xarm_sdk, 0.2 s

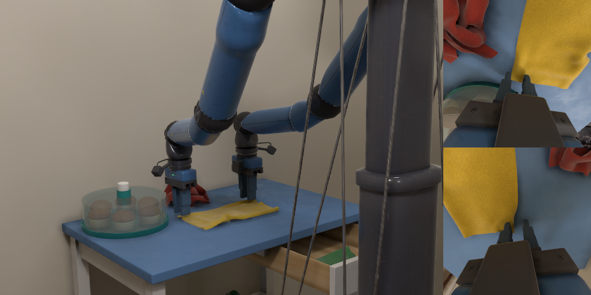R 594 -142 847, -1 -1 -100, 100 5 -1, 26. L 591 97 846, -1 0 -100, -100 -5 1, 26. Base. Camera -984 1012 1401, 81 -55 -20, -56 -83 -3
right.set_servo_cartesian([594.0, -141.7, 846.9, -179.5, 0.3, 92.9])
right.set_gripper_position(231)
left.set_servo_cartesian([591.4, 97.3, 846.4, 179.2, -0.1, -87.0])
left.set_gripper_position(234)
base.move(0.0, 0.0, 0.0)

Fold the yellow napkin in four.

right.set_servo_cartesian([594.1, -141.6, 846.8, -179.5, 0.3, 92.9])
left.set_servo_cartesian([595.8, 98.2, 839.4, 179.4, -0.1, -87.0])
